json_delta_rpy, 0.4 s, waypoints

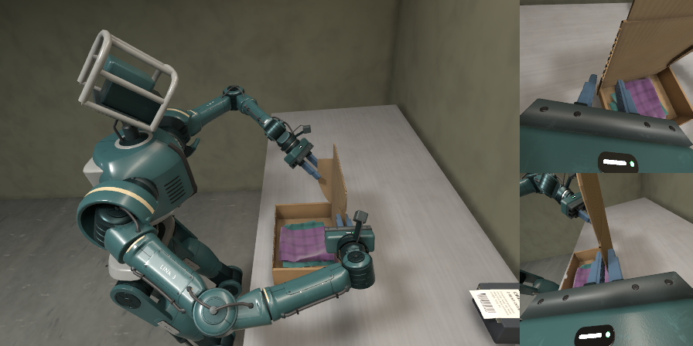R 581 -93 224, -2 98 -21, 100 2 0, 8. L 540 170 199, 69 -34 -64, -45 -89 -1, 34. Base. Camera 473 -742 828, -12 82 -56, 99 7 -11

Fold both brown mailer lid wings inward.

{"right": {"position": {"x": -0.2, "y": 0.2, "z": 0.6}, "rotation": {"roll": 0.2, "pitch": -0.1, "yaw": -0.1}, "grip": 0.04}, "left": {"position": {"x": -17.1, "y": 41.0, "z": 29.6}, "rotation": {"roll": -0.3, "pitch": -0.6, "yaw": -19.5}}, "base": {"forward": 0.1, "left": 0.0, "turn_left": 0.0}}
